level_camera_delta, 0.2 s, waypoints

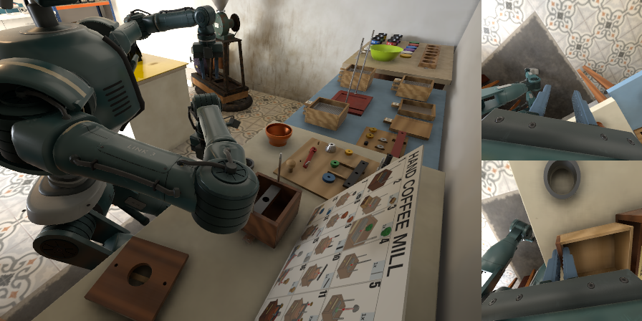R -84 463 533, 1 100 0, 82 -1 -57, 7. L -129 332 986, -1 100 0, 99 1 10, 42. Base. Camera 512, -1 62 79, 100 2 0

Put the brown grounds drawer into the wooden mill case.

R504500496500500500493 L500500500 B500500500
